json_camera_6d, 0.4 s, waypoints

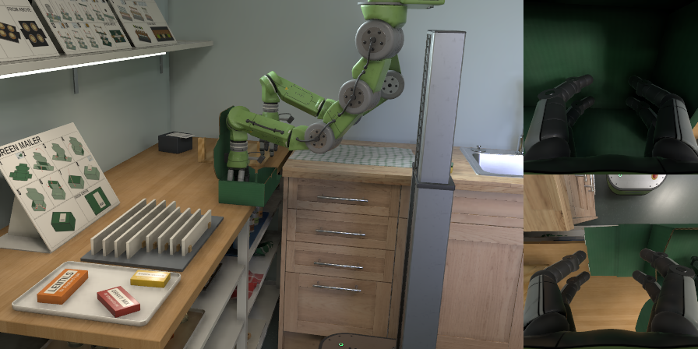R 29 -93 2151, -3 97 25, -18 24 -95, 77, tips 18 -43 146, 18 50 147, -18 42 146, -18 -42 147. L -81 60 1937, -2 96 27, -18 26 -95, 50, tips 18 33 147, 18 -33 147, -18 -33 147, -18 33 146. Base. Camera 1477, 2 -96 -27
{"right": {"position": [0.029, -0.093, 2.151], "rotation": [0.983, 0.071, -0.168, -0.180, 0.241, -0.954], "gripper": 0.077, "thumb": [0.018, -0.043, 0.146], "index": [0.018, 0.050, 0.147], "middle": [-0.018, 0.042, 0.146], "ring": [-0.018, -0.042, 0.147]}, "left": {"position": [-0.081, 0.060, 1.937], "rotation": [0.983, 0.067, -0.171, -0.183, 0.260, -0.948], "gripper": 0.050, "thumb": [0.018, 0.033, 0.147], "index": [0.018, -0.033, 0.147], "middle": [-0.018, -0.033, 0.147], "ring": [-0.018, 0.033, 0.146]}, "base": [0.000, 0.000, 0.000]}

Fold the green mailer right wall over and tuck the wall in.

{"right": {"position": [0.042, -0.079, 2.169], "rotation": [0.983, 0.067, -0.169, -0.182, 0.301, -0.936], "gripper": 0.070, "thumb": [0.018, -0.043, 0.146], "index": [0.018, 0.044, 0.147], "middle": [-0.018, 0.042, 0.146], "ring": [-0.018, -0.043, 0.147]}, "left": {"position": [-0.092, 0.076, 1.878], "rotation": [0.983, 0.067, -0.172, -0.184, 0.258, -0.949], "gripper": 0.049, "thumb": [0.018, 0.033, 0.147], "index": [0.018, -0.033, 0.147], "middle": [-0.018, -0.033, 0.147], "ring": [-0.018, 0.033, 0.146]}, "base": [0.000, 0.000, 0.000]}
